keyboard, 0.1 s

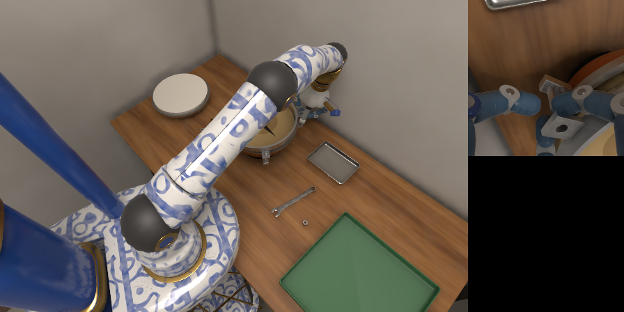R 185 761 650, -16 99 3, -99 -16 -6, 13, tips 0 -14 133, 12 7 133, -13 7 133. Base. Camera 1642, -6 83 55, 100 7 0

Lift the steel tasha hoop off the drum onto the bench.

> r1 x2 middle 1 1 -1
